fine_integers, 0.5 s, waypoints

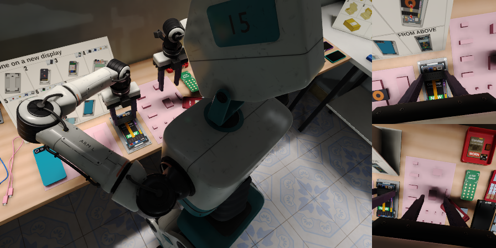R 420 -151 926, 0 0 -100, -21 -98 0, 62. L 440 65 852, 0 0 -100, -21 -98 0, 68. Base. Camera -91 364 1665, 35 -47 -81, -69 -71 12
42024,-15050,92640,31236,-3308,37,6236,44005,6521,85232,31241,-3253,62,6830,0,0,0

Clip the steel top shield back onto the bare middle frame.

42081,-15050,92587,31234,-3306,18,6236,43942,6538,84126,31235,-3253,33,5740,13,16,4
